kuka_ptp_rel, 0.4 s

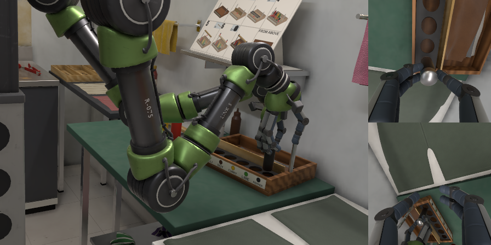R joints -4 10 135 -15 -92 -169, 532 -226 226, 24 -5 -97, -94 24 -24, 39, tips 0 -28 145, 12 27 146, -12 27 146. L joints -32 34 82 -31 -78 -141, 660 -61 137, 13 3 -99, 97 18 14, 23, tips 0 20 144, 12 -20 146, -12 -21 146. Torso joints 608. Base. Camera -210 -881 532, 53 80 -28, 84 -53 10

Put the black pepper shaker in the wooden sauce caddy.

R: GRIP(39.0)
L: PTP_REL {A1 -0.02, A2 0.15, A3 -0.49, A4 -0.06, A5 0.28, A6 0.20}
L: GRIP(8.5)
